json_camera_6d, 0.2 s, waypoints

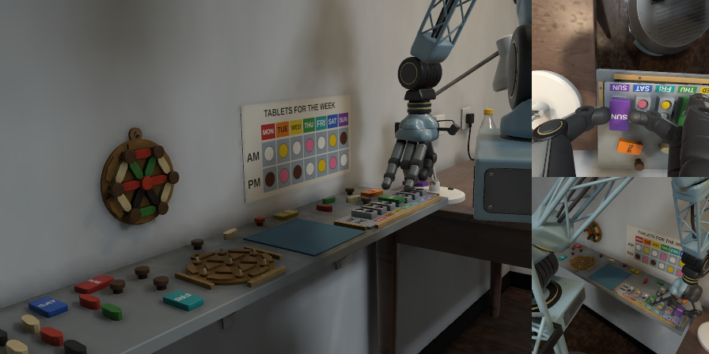R 398 10 1414, 3 98 17, -66 15 -74, 25, tips 0 -27 159, 30 115 165, 0 22 160, -30 116 165. Camera 340, -4 -98 -19
{"arm": {"position": [0.398, 0.010, 1.414], "rotation": [0.755, 0.088, -0.650, -0.655, 0.152, -0.740], "gripper": 0.025, "thumb": [0.000, -0.027, 0.159], "index": [0.030, 0.115, 0.165], "middle": [0.000, 0.022, 0.160], "ring": [-0.030, 0.116, 0.165]}}

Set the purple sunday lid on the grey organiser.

{"arm": {"position": [0.399, 0.016, 1.415], "rotation": [0.767, 0.099, -0.634, -0.641, 0.189, -0.744], "gripper": 0.010, "thumb": [0.000, -0.025, 0.157], "index": [0.030, 0.120, 0.161], "middle": [0.000, 0.019, 0.159], "ring": [-0.030, 0.121, 0.160]}}
